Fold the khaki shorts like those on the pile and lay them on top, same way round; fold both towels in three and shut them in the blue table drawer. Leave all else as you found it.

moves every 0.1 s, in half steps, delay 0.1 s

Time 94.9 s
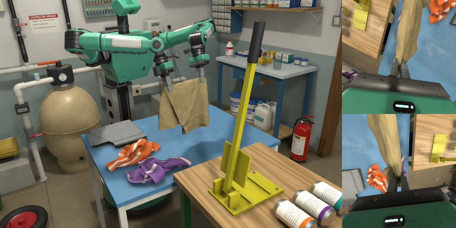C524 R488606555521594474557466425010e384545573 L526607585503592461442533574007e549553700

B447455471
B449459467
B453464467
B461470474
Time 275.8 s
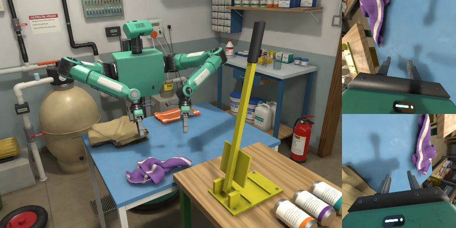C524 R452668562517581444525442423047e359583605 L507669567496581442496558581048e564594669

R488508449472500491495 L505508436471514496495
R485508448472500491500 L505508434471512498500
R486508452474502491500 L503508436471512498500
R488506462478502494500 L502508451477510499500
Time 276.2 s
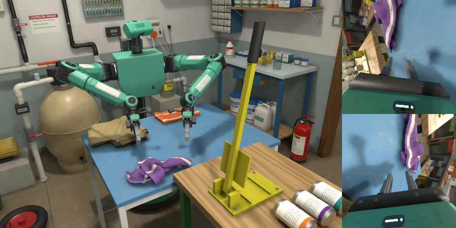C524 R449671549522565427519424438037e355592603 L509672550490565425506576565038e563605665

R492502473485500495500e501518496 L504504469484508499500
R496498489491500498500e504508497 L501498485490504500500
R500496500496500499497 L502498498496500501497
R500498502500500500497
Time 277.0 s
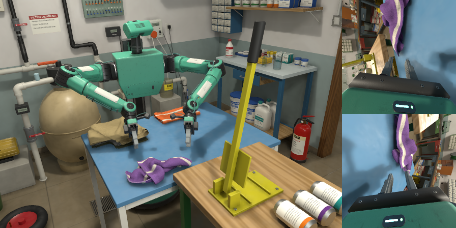C524 R448672544524558422517418445034e354594602 L509673544487557419509582557035e562610664

R501504494498500500500 L499500494498500500500
R501510484496500499500 L499504486496500501500
R503516473493500497500 L497510476494500499500
R505518466493500497500 L496514470492500500500
R507518464491500498500 L498514468492500502500
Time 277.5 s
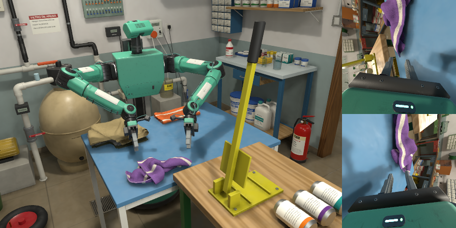C524 R449674540524555420516417447034e355597601 L509674541487555418509583555035e561613663

R507518464491500498500 L498514468490500502500
R507518466494500499500e525526491 L495514466
R510516467496500499500e527518492 L496518468
R507512476 L495510475498500500500
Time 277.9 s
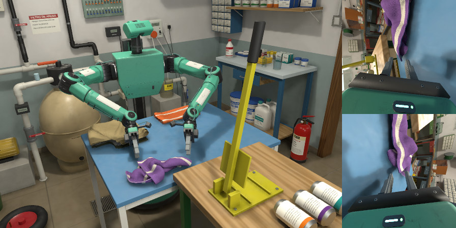C524 R450678532525551417515414451034e359603600 L508678533486551415508586550035e556620659

R505508483 L497510484
hold
L500498500
hold
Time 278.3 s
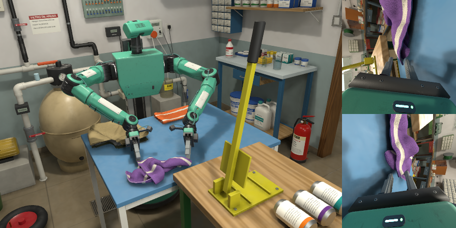C524 R452681528525550417514413452034e361605599 L507680528486550415508587549035e552621656

hold
R501500494 L497502495
R503504487 L497508486
R505506483 L494510483
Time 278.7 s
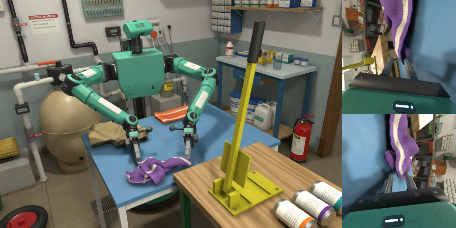C524 R452681526525550417514413452034e362605599 L507681527486550415508587549035e550622655

R505504483 L496506482
R507498482 L496502482
R507498484 L497500484
R504498491 L496500493
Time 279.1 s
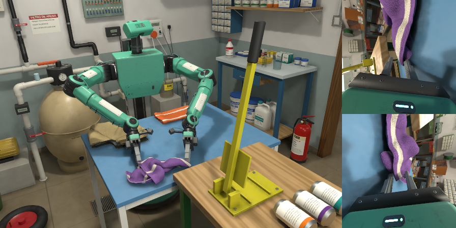C524 R453682522525550417514413452034e365607598 L506682522486550415508587549035e545622652

L498498500
hold
hold
hold
R500498502500500500497 L501500504500500500496
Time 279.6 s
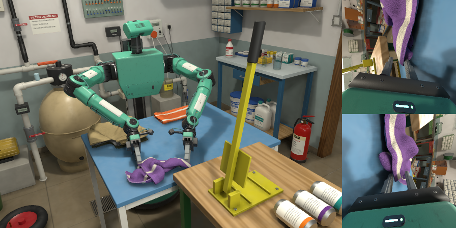C524 R454682521525550417514413452034e365607598 L506682522486550414508587549035e545622651

hold
R500498502 L498498502
R500498502500500500491 L498498502500500500491
hold
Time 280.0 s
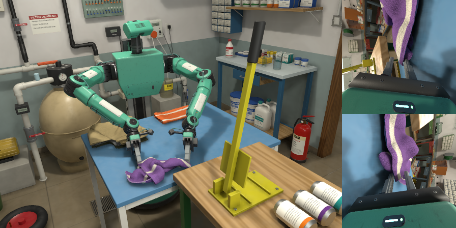C524 R454682521525550417514413452022e365607598 L506682521486550415508587549022e544622651

R500498500
R500498500500500500491 L499498504500500500492
hold
L498500502
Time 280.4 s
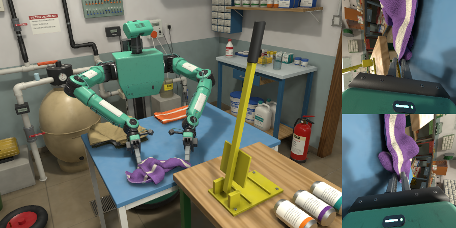C524 R454682521525550417514413452013e365607598 L506682521486550415508587549014e544621651

R500498502
hold
hold
R500498502498500500493 L499498504500500500493
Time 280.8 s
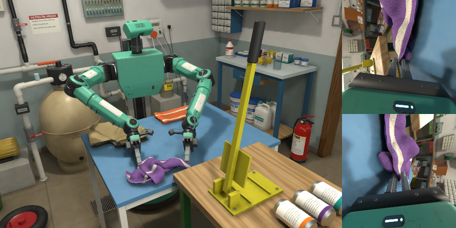C524 R454682521525550417514414452013e365607598 L506683521486550415508587549014e544622651

hold
hold
hold
L500498502500500500495
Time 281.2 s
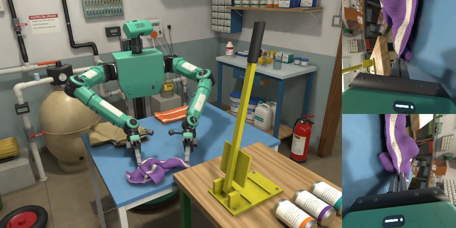C524 R454682521525550417514413453005e365607598 L506683521486550415508586550004e544621651

hold
L499498504
R500498500
hold
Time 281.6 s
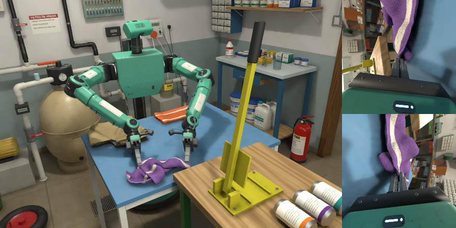C524 R454682521525550417514413453005e365607598 L506682521486550415508586550003e544621651

hold
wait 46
R499492504505502497500 L499492504502498502500e486480493
R499484506511504494500e502484502 L499482506507496505500e482460489
R500468508514506489500e498472502 L500468512514492507500e483448495
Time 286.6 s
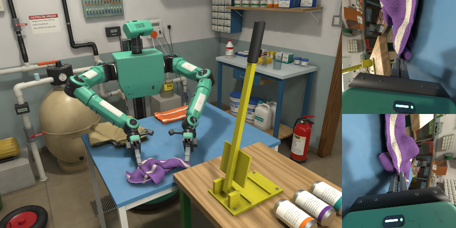C524 R454682521525551417514414451005e365607598 L506682521486551415507586550003e543620650

R502454512518506486500e495466505 L504456518518490507500e496452499
R500452512520504490500e493462507 L505452524520490506500e500456502
R502448512521502494500 L503448524520490506500e501460504
R505446515520500498500e495466507 L506446527521490502500e501460506
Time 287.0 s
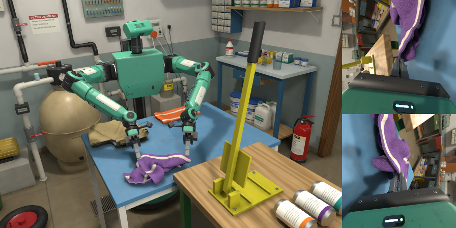C524 R454674522526559423505420440004e363599600 L507674523489560421500580560003e543609650

R510446518518498500500e495480505 L510446531520490500500e504462507
R512448518519496502500e501482504 L512448530518490500500
R514448518517496503500e507472507 L514448530516492499500
R516448517515496503500 L515450532516492499500
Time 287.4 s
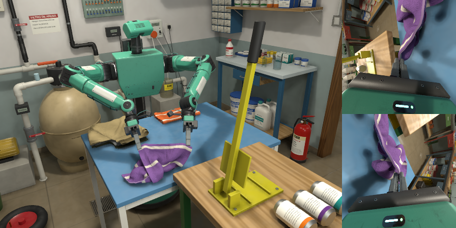C524 R456662526527570434506431428004e361591602 L509662529494571430494570572003e545597653

R516448519515496503500 L517448533516492499500
R518448517515494503500 L519448533516490499500
R518450517515492503500 L519448531516490499500
R522450518515492503500 L521450531515490501500e497470507
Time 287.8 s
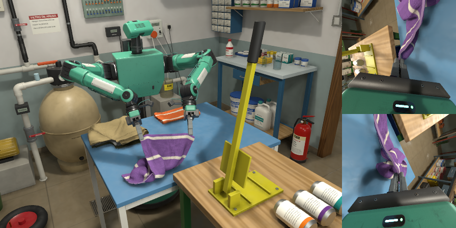C524 R459651529528578443510439421004e363586603 L513651536499579439490561579003e546590656

R524450518513492503500 L523452532515490501500e500472510
R526452517511492504500 L525450534512490500500
R526452517511494504500 L527452533512490500500
R528452517511494504500 L527454531512490500500
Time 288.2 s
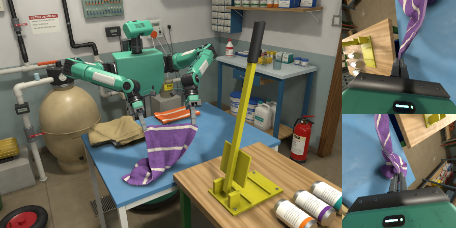C524 R464641532529583453517447417004e367583604 L518641542503585447484553583003e548583660

R530452516511492504500 L527454533512490500500
R530456518511492504500 L527454533512490500500
R528456517509494504500 L527454531510490500500e500480510
R523464514507496503500 L522464526508492500500e497484507
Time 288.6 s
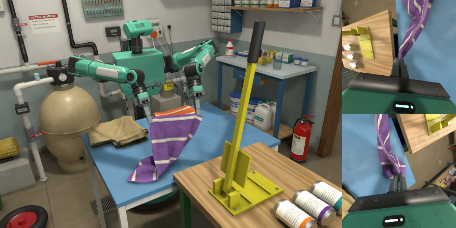C524 R470633535528587460522454414004e372581604 L523633548507588454479546586003e549579663

R516476509504498501500 L514476520506496501500e496492503
R507488507 L506488511
R500494502
hold
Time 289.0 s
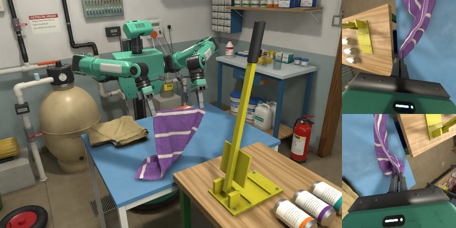C524 R474628537528589464524457413004e377579604 L527628552508590458476543587003e550576665

hold
hold
hold
R498498502502498500500
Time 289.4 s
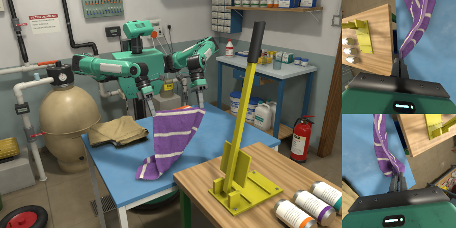C524 R474627537528589464524457413004e377579604 L527628552508590458476543587003e550576665

hold
R498498502500500500500
hold
hold
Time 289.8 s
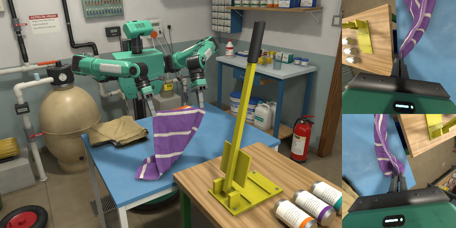C524 R474628537528589465525458413004e377580604 L527628552508590458476543587003e550576665

hold
R500496502 L500496502
R500488502e510490500 L500488502e494498493
R498478502e508480500 L498478502e494486493
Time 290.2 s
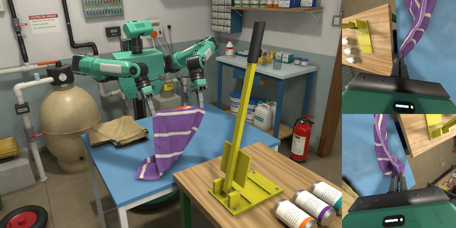C524 R474627537528589465525458413004e377579604 L527627552508590458476543587003e550576665

R499468504e508474498 L499468504e494476493
R499462504e507472496 L499462504e494472493
R498454502e508466498 L498454502e494468493
R498450502e508464498 L498450502e494466491
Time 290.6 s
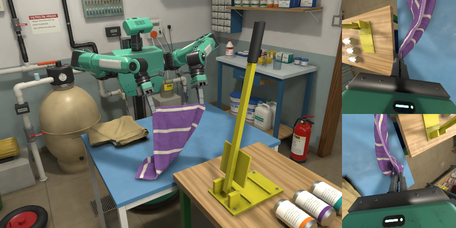C524 R474621537528589465525458413004e377573605 L527621552508590458476543587003e550570665

R498452502e508464498 L500452502e494466493
R500456502e508464498 L500456502e494466493
R501458504e508466498 L499458504e494466493
R499460504e507468496 L499460504e494468493
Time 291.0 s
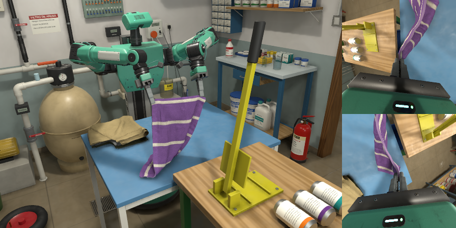C524 R474612537528589465525458413004e377564605 L527612552508590458476543587003e549561665

R498460502e507468496 L498462502e494470491
R498458502e507468496 L498460502e494468491
R498458502e507466496 L498458502e494468491
R498460502e507466496 L501458504e496468493
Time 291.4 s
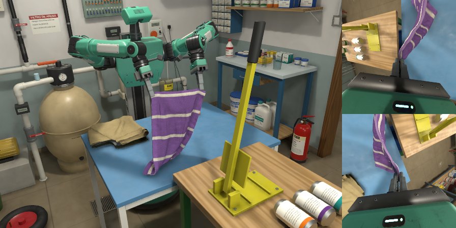C524 R474602537528589465525458413004e377554605 L527602552508590458476543587003e549551665

R498458502e508464498 L501458504e494466493
R499458504e508466498 L499458504e494466491
R499458504e507468496 L498458502e494468491
R498460502e509468496 L498460502e494468491
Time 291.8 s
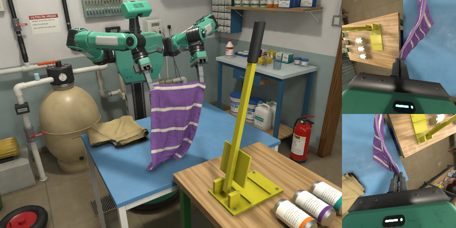C524 R474594537528589465525458413004e377545605 L527594552508590458476543587003e550542665

R500460502e509468496 L498460502e494468491
R500458502e510466498 L499458504e494468491
R499458504e508466498 L499458504e494468491
R499460504e507468496 L499460504e494470491
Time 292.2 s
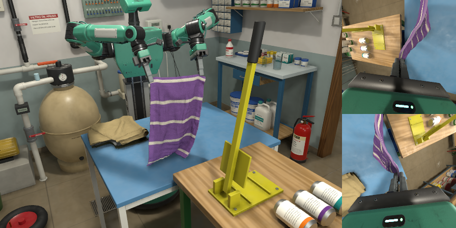C524 R474585537528589465525458413004e377536605 L527585552508590458476542587003e549533665

R498460502e507468496 L498460502e494470491
R498458502e509466496 L500458502e494468491
R498458502e507466496 L498458502e494466491
R499456504e507466496 L499456504e494466491
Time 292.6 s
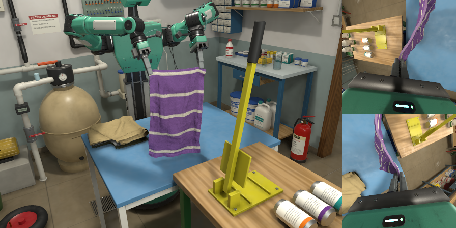C524 R474578537528589465525458413004e377530605 L527578551508590458476543587003e550527665

R499456504e508466498 L499458504e494466491
R499458504e510466498 L499458504e494468491
R498460502e510468498 L499460504e494468491
R498462502e509470496 L499462504e494470491
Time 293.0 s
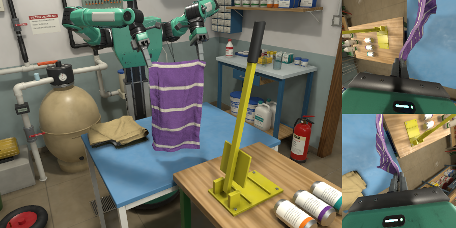C524 R474569537528589465525458413004e377522605 L527569552508590458476543587003e550519665

R498470502e507472496 L498468502e496472491
R498478502e507478494 L500478502e496480491
R498486502e507490496 L501488504e496492491
hold
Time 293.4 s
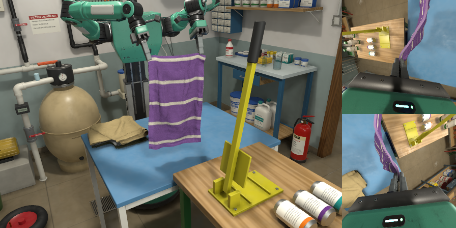C524 R474563537528589465525458413004e377514605 L527563552508590458476543587003e550511665

hold
hold
R499496504
hold
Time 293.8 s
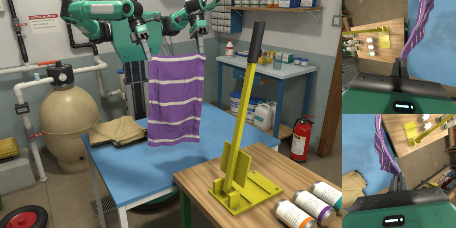C524 R474563537528589465525458413004e377514605 L527563552508590458476542587003e550511665

hold
L498496502
hold
hold
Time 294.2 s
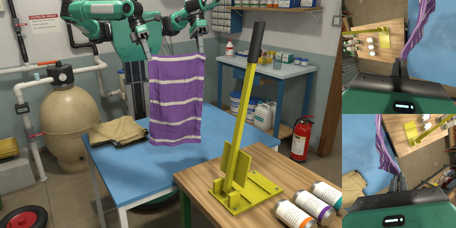C524 R474563537528589465525458413004e377514605 L527563552508590458476543587003e550511665

hold
hold
hold
hold
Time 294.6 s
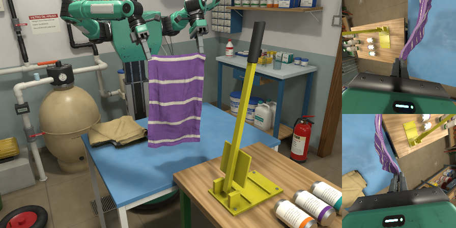C524 R474563537528589465525458413004e377514605 L527563552508590458476543587003e550511665

hold
hold
hold
hold
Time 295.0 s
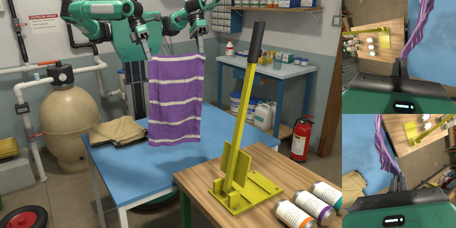C524 R474563537528589465525458413004e377514605 L527563552508590458476543587003e550511665

hold
hold
hold
hold
